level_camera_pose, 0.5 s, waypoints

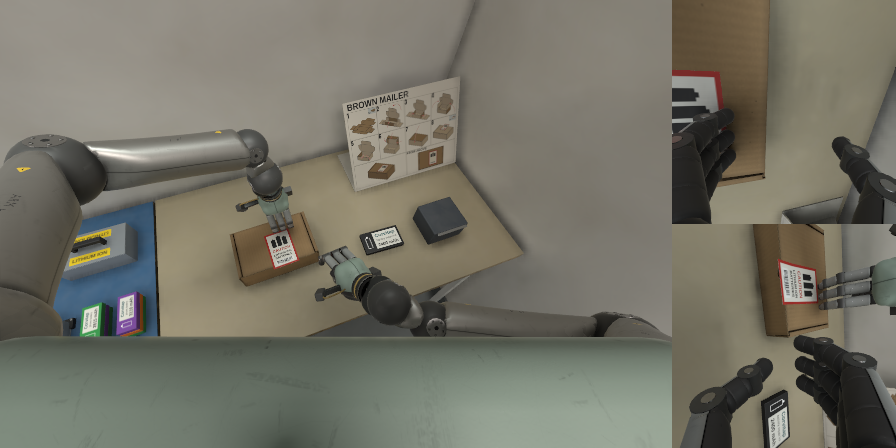R -8 654 251, -44 71 56, -23 -69 69, 22, tips 0 -21 145, 23 19 147, 0 19 147, -23 19 147. L -180 703 455, -9 96 26, -34 -27 90, 99, tips 0 59 145, 23 -57 147, 0 -58 146, -23 -58 146. Base. Head 0 60. Camera 812, 0 87 50, 100 0 0
R498663313456571556477431569022t500500500i500500500m500500500r500500500 L455676364491596526466473590099t500500500i500500500m500500500r500500500 B500500500 E500500

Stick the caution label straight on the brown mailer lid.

R482673310447545572478411539026t500498500i500502500m500502500r500502500 L447673360491596525466473590099m500499501
